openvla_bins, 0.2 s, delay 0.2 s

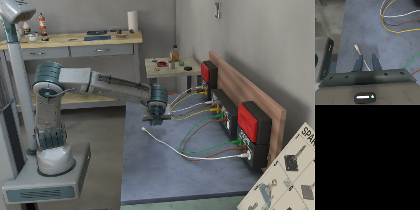R -8 72 1230, -3 43 90, 99 -7 7, 26. Base. Camera 589, -4 -93 -37

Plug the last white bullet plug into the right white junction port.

117 126 140 127 102 117 59 128 128 128
